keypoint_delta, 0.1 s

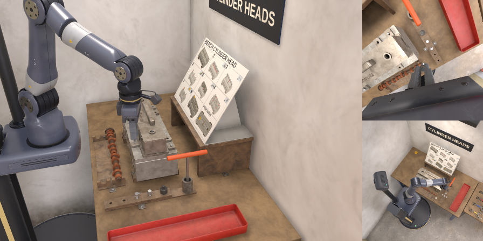R -161 575 929, 0 100 -1, 1 -1 -100, 11. Base. Camera 793, -1 49 87, 100 1 0

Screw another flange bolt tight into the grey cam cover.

R530485541498500490505501513
